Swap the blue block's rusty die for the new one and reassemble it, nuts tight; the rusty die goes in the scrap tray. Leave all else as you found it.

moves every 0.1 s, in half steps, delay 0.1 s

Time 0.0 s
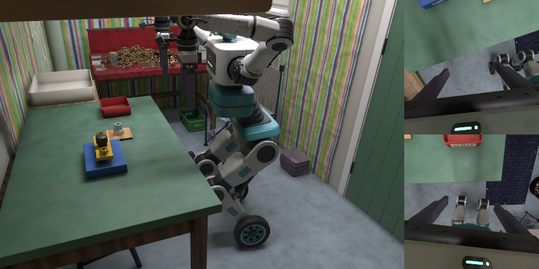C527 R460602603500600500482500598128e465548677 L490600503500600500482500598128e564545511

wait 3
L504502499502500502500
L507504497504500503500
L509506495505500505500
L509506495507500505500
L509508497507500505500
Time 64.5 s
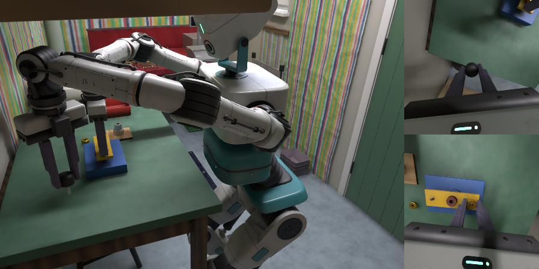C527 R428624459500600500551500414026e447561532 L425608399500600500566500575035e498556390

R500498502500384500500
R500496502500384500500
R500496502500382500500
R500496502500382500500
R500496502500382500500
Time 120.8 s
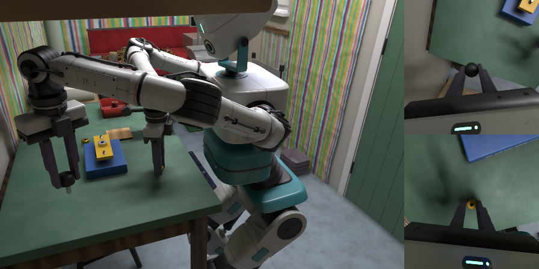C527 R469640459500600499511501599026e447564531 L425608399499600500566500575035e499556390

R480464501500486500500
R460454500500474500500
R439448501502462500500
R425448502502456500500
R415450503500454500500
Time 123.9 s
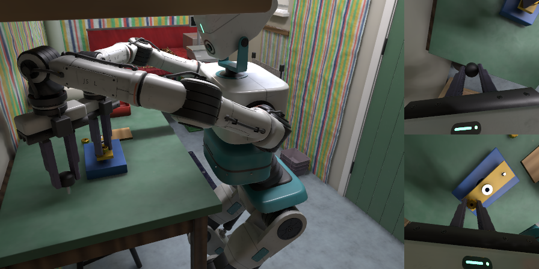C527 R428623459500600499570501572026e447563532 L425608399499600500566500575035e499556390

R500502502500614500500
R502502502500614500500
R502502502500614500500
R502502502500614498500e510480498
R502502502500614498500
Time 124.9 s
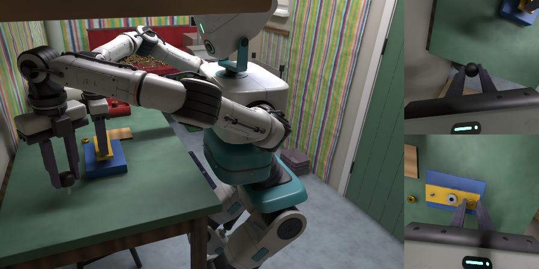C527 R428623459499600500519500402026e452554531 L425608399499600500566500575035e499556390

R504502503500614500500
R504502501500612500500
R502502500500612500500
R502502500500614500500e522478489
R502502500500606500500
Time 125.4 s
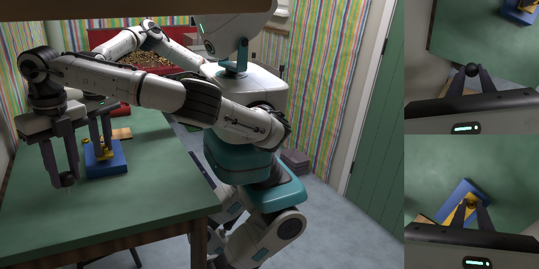C527 R428623460500600500423500437026e457548528 L425608399499600500566500575035e499556390

R502502500500566500500
hold
hold
R502502500500500500500
hold
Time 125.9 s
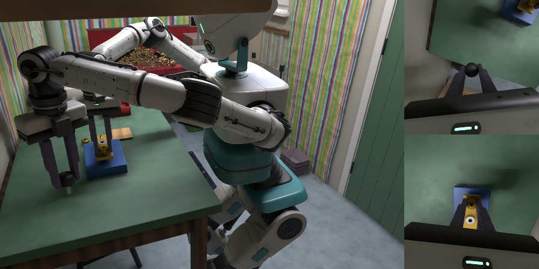C527 R428623460500600500404500473026e459547527 L425608399499600500566500575035e499556390

hold
R502502500500498500512
hold
hold
hold
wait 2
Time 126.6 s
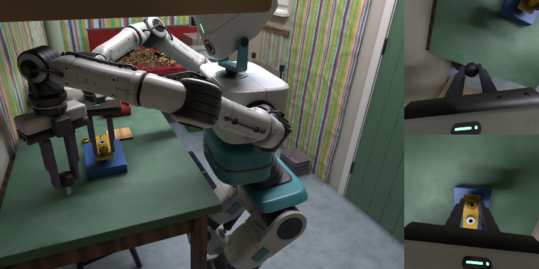C527 R428624460500600501404500472038e459547527 L425608399499600500566500575035e499556390

R500500500500492500500
R500500500500452500500
R498500500500408500500
R498500500500390500500
R500500500500388500500
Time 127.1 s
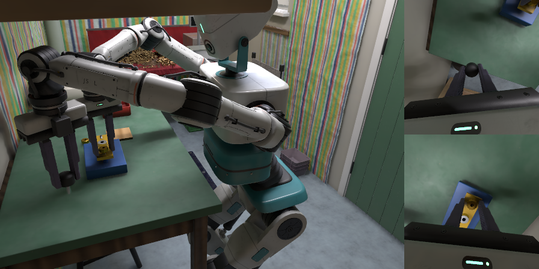C527 R428624460500600500434500424038e456550529 L425608399499600500566500575035e499556390

R500500500500386500500e487516508
R500500500500386500500
R500498500500386500500
R500500500500386500500
R500500500500386500500
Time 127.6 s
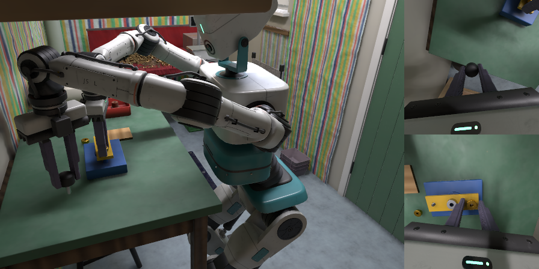C527 R428624460499600500536500407038e451555531 L425608399499600500566500575035e499556390

R502500500500386500500
R500500500500386500500
R500500500500388500500e492512501
R500500500500388500500
R500498500500386500500
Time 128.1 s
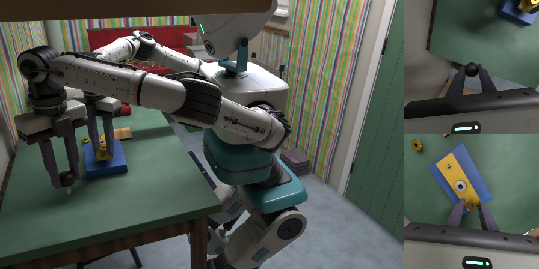C527 R428624460500600500599500488038e448560532 L425608399499600500566500575035e499556390

R500500500500386500500
R500500500500386500500
R500500500500386500500
R500500500502386500500
R502500500502386500500e496510497
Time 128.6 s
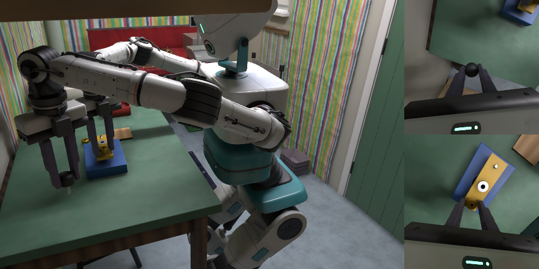C527 R428624460500600500556500583038e446565532 L425608399499600500566500575035e499556390

R502500500500386500500
R500500500500386500500
R500500500500388500500
R500500500500388500500
R500500500500394500500
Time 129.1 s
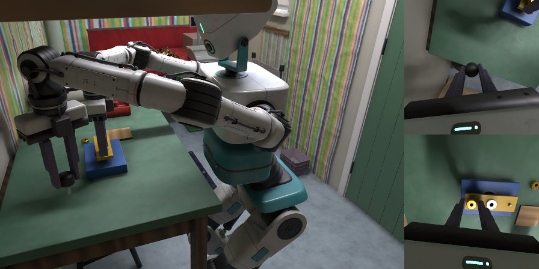C527 R428624460500600500454500589038e444569532 L425608399499600500566500575035e499556390

R500500500500434500500
R500500500502476500500
hold
hold
R500500500500502500477
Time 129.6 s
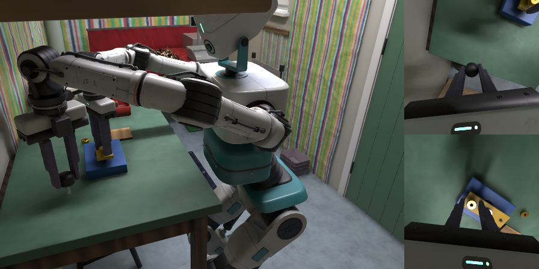C527 R428624460500600500429500571038e444570531 L425608399499600500566500575035e499556390

hold
hold
hold
hold
hold
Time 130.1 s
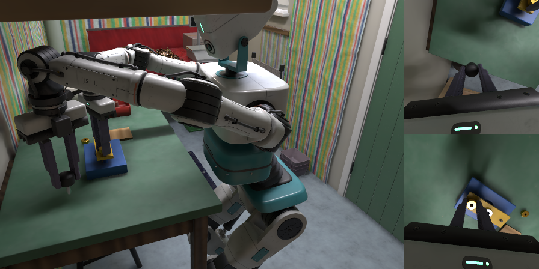C527 R428624460500600500430500571026e444570531 L425608399499600500566500575035e499556390

R502500500500508500500
R500500500500548500500e505488505
R500500500498590500500
R500500500500610500500
R500498500500614500500
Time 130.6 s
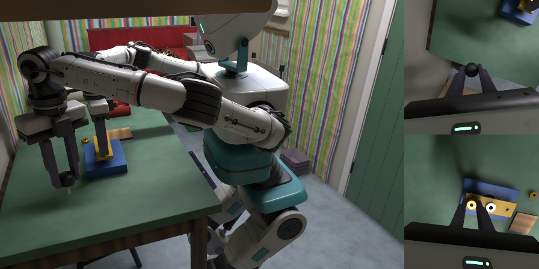C527 R428624460500600500480500598026e445567532 L425608399499600500566500575035e499556390

R500498500500614500500
R500498500500614500500
R500498500500614502500
R500498500500614500500
R500498500500614500500e510478502
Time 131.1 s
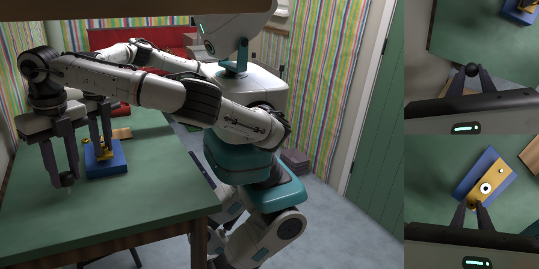C527 R428624460500600500577500564026e446564532 L425608399499600500566500575035e499556390

R500498500500614500500
R500496500500614500500
R500496500500614500500
R500496500500614500500
R500496500500614500500
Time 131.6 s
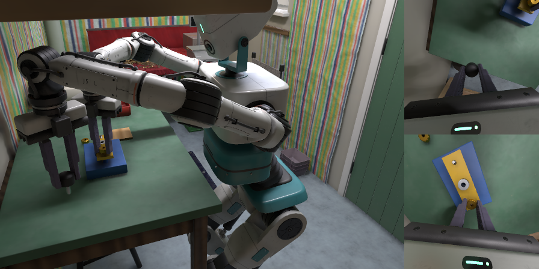C527 R428624460500600500592500461026e449559532 L425608399499600500566500575035e499556390

R500496500500614500500e515476496
R500496502500614500500
R500496502500614500500
R500494500502614500500
R500494500502614500500
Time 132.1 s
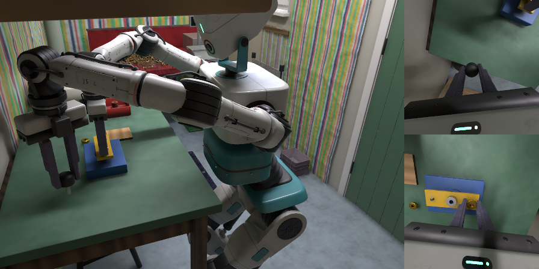C527 R428624459500600500509500400026e452554531 L425608399499600500566500575035e499556390

R500494500500614500500
R500494502500614500500e522474491
R500494502500614500500
R500494502502614500500
R500494502502606500500
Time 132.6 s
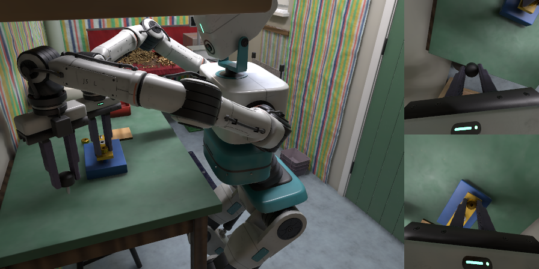C527 R428624459500600500416500446026e457548528 L425608399499600500566500575035e499556390

R500492502502566500500
hold
hold
R500492502500500500500
R500492502500500500512
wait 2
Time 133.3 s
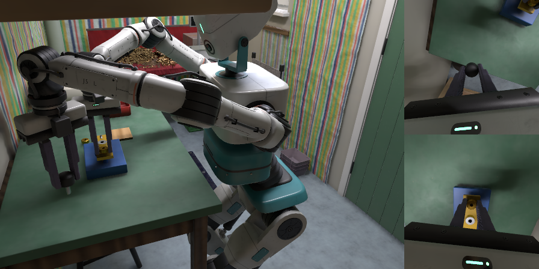C527 R428624459500600500404500472026e459547527 L425608399499600500566500575035e499556390

hold
R504500501500492500500
R502504500500452500500
R502504500500408500500
R502504500500390500500
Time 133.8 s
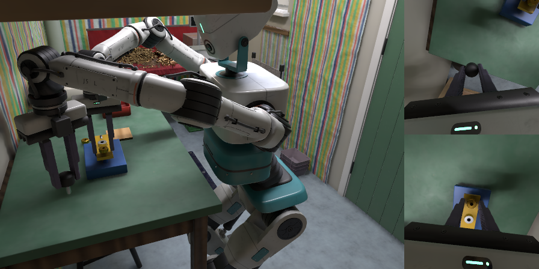C527 R428623460500600500414500449038e457548529 L425608399499600500566500575035e499556390

R500502500500386500500
R500500500502386500500
R500500500500386500500
R500500500500386500500e489514506
R500502500500386500500
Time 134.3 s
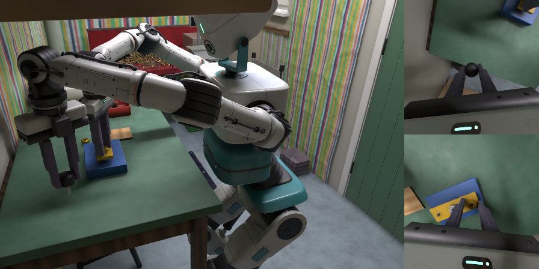C527 R428623460500600500505500400038e452554531 L425608399499600500566500575035e499556390

R502502500500386500500
R500500500500388500500
R500500500500388500500
R500500500500386500500
R500502500500386500500
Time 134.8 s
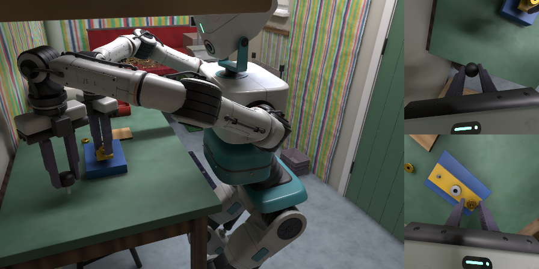C527 R428623460500600500590500457038e448560532 L425608399499600500566500575035e499556390

R500500500500386500500e493512503
R500500500500386500500
R500500500500386500500
R500502500500386500500
R500500500500386500500
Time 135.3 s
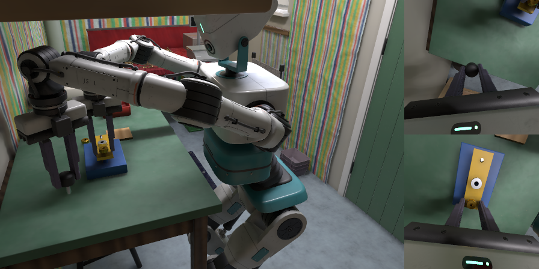C527 R428623460500600500580500560038e446564532 L425608399499600500566500575035e499556390

R502500500500388500500
R500500500500388500500
R500502500502386500500e499510496
R500502500502386500500
R500500500500386500500
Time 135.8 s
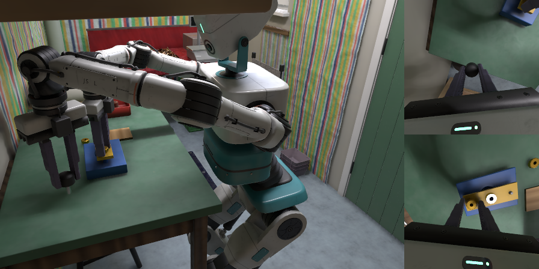C527 R428624460500600500484500599038e445568532 L425608399499600500566500575035e499556390

R500500500500394500500
R500500500500434500500
R502500500
hold
R500500500500500500500
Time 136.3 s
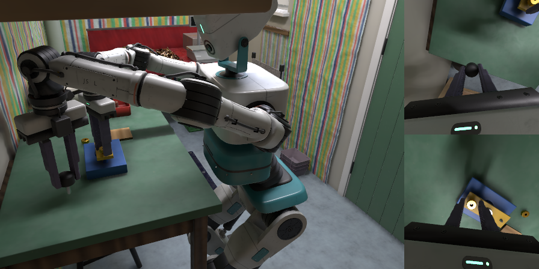C527 R428624460500600500430500571038e444570532 L425608399499600500566500575035e499556390

hold
hold
R500500500500500500477
hold
hold
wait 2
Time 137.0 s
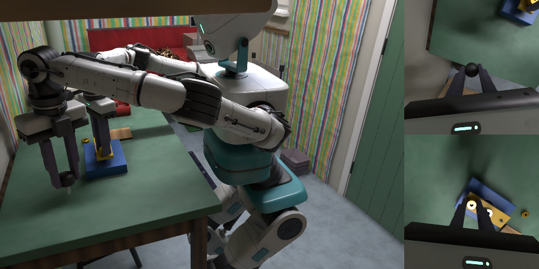C527 R428624460500600500430500571026e444570532 L425608399499600500566500575035e499556390

hold
R500500500500508500500
R500500500500548500500
R500500500500592500500
R500500500500610500500e506482503
R500500500500614500500
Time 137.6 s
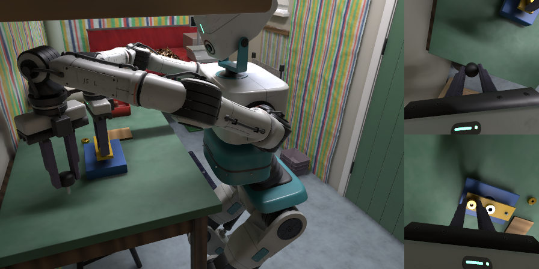C527 R428624460500600500469500595026e445568532 L425608399499600500566500575035e499556390

R500500500500614500500
R500500500500614500500
R500500500500614500500
R500500502500614500500
R500500502500614500500e508480499
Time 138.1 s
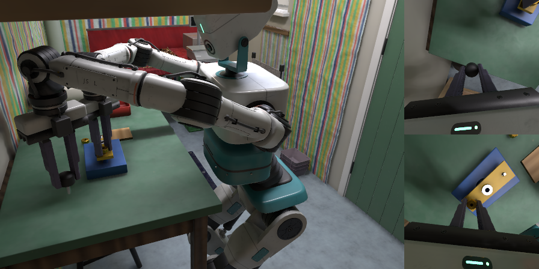C527 R428624459500600500570500571026e446564532 L425608399499600500566500575035e499556390

R500500502500614500500
R500500502500614500500
R500500502500614500500
R500500502500614500500
R500500502500614500500
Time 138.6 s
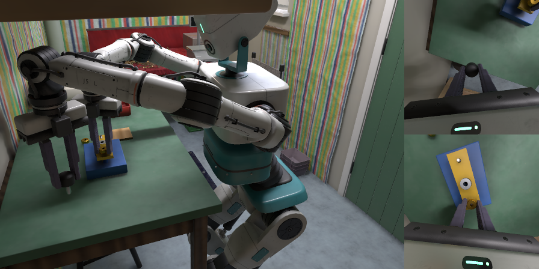C527 R428624459500600500596500471026e448560532 L425608399499600500566500575035e499556390

R502500502500614500500e513478496
R502500502500614500500
R502500502500614500500
R502500502500614500500
R502500500500614500500e517478493
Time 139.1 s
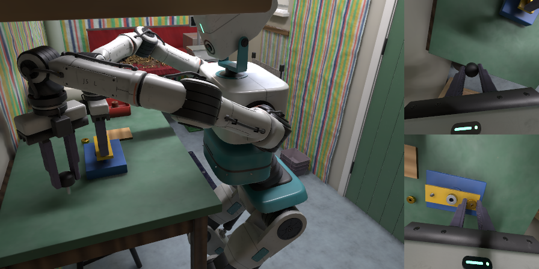C527 R428624459500600500519500402026e452554531 L425608399499600500566500575035e499556390

R502500500500612500500
R502500500500612500500
R502500500500614500500
R502500500500614500500
R502500500500606500500
